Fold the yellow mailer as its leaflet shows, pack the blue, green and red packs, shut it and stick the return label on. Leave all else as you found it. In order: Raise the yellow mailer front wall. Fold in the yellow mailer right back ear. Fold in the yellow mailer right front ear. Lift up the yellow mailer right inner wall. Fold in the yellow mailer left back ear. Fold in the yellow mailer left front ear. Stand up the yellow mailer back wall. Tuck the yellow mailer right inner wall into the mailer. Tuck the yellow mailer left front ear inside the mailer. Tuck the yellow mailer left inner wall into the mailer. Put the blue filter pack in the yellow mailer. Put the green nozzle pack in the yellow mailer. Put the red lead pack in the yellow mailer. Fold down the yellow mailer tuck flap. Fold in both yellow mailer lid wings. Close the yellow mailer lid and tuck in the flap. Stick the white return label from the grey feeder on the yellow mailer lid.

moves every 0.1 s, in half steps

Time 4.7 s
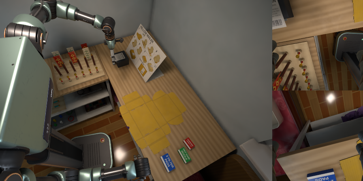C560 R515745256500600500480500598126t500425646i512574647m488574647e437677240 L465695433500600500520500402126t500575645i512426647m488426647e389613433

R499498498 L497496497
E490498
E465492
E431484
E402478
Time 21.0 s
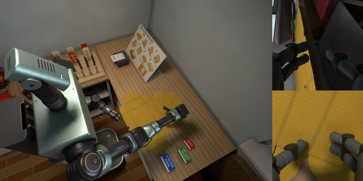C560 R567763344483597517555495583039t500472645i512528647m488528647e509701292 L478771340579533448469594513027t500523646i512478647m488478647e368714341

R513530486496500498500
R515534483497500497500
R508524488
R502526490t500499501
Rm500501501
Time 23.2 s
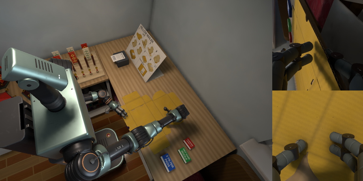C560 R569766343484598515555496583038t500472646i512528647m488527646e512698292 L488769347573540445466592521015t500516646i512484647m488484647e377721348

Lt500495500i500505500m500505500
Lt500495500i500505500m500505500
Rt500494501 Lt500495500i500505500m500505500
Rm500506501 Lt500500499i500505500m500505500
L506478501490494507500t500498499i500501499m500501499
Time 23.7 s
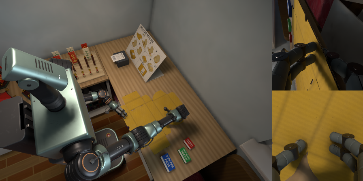C560 R569766343484598516555495583039t500471645i512528647m488526647e512698292 L488769347573540445466592521003t500511646i512491647m488491647e377721348

R501526489 L510440502475486517500t500492497i500504498m500505498
Rm500507502 L515412507464480525500t500485494i500507496m500508496
L524406511461478526500t500482492i500511495m500511495
Rt500494502 L535406516459476527500t500484492m500511495
Rm500507501 L544412520457478526500i500511495m500512494
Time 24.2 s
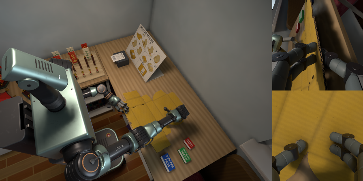C560 R569765343484598516555496583038t500472645i512528647m488528647e512699292 L492748349575539446447583486000t500508645i512493646m488492646e376721350

L552418526457478526500
Rt500493502 L559426529459478527500
Rt500492503m500505501 L566432533463482532500
L574438536468492540500
L580448541472498547500
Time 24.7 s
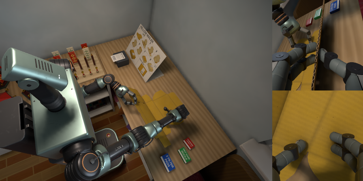C560 R569765343484598515555496583039t500472645i512528647m488530647e512698292 L507729358572541444431554452000t500507644i512493646m488492646e396728363

Rm500503501 L585456544475502550500
Rt500492502 L587466545477502549500
Rt500492502 L593474547479500550500
Rm500503501 L592484545482498549500
Rm500503501 L588494543483498547500
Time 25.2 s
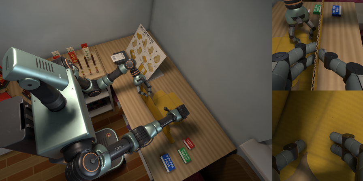C560 R569765343484598515555496583040t500471646i512528647m488529647e512698292 L530721370548556432416506446000t500507644i512492646m488493646e437723381

L572500535486498540500
Rm500503501 L538500518493498521500
Rm500503501
R496524489t500494502 L502498496
hold
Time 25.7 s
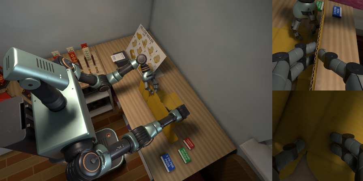C560 R569765343484598515555496583041t500470646i512528647m488529647e512698292 L538721375538559429417487446000t500507644i512493646m488492646e450716385

R495524491m500502501 Lt500487494i500512495m500513494
Rt500495501
R495506491m500501501
R497482492t500499501i500498500m500499501
R513462486504504500500t500512500i500489500m500488500
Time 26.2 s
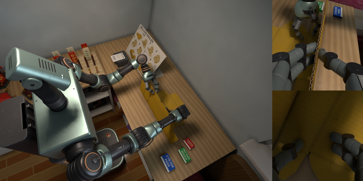C560 R570763342484598515555496583044t500467647i512527647m488530648e511700291 L539721375538559429417488446000t500507644i512493646m488492647e450716385

R532450479510508498500t500514499i500489500m500486499
R549440461515512496500t500513499i500495500m500492499
R564430448518516495500t500504499i500499500m500497499
R566426433521518497500t500509497i500494498m500493498
R558426423524518500500t500502500i500498500m500498500
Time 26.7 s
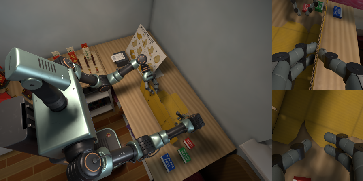C560 R585746329491594532566482573016t500484645i512517646m488517646e517700280 L539721375538559429417488446000t500507645i512493646m488492647e450716385

R542434414524518505500t500505499i500497499m500497499
R528442405523518506500t500498501i500500501m500500501
R512454398522518510500
R496464395519516516500 L500500500
R479476393519514522500 L517506510498494508500t500487494i500510496m500514493
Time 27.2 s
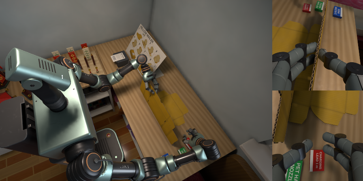C560 R589732302489585552579475556016t500483645i512516647m488516647e521702254 L540721375538559429417487445000t500507645i512493646m488492647e450716385

R465484394518514524500 L540514523497484516500
R460492409511512523500 L551520528498480519500
R464496430508508521500 L552524531497480521500
R476496462505504513500 L547532531497480521500
L544536529497478521500
